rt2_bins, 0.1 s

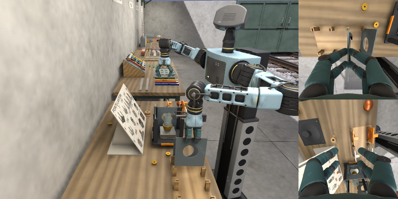R 326 -287 295, 0 0 -100, -93 37 0, 45, tips 19 -31 131, 19 31 131, -19 31 131, -19 -31 131. L 390 339 195, 0 0 -100, -26 -97 0, 0, tips 18 6 130, 19 -7 131, -19 -7 131, -19 6 130. Base. Camera 715 980 676, -20 -90 -39, -98 22 0

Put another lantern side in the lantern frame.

0 128 128 128 128 128 128 150 128 128 128 128 128 128 128 128 128 128 128 128 129 121 148 127 127 104 255 128 128 128 128 128 128 128 128 128 128 128 128 128 128 128
